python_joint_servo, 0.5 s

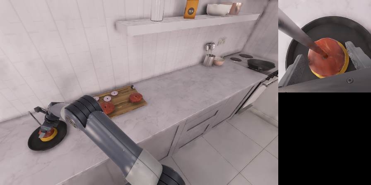R joints -30 65 47 38 41 117, 645 444 70, 22 60 -77, 94 -35 0, 80. Torso joints 579. Base. Camera 18 116 701, 69 -36 -63, -46 -89 0
arm.servo_j([-0.524, 1.140, 0.823, 0.664, 0.723, 2.046])
arm.gripper.move(0.080)
torso.move(0.579)
base.move(0.000, 0.000, 0.000)

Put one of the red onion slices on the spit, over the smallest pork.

arm.servo_j([-0.520, 1.119, 0.838, 0.661, 0.731, 2.048])
arm.gripper.move(0.085)
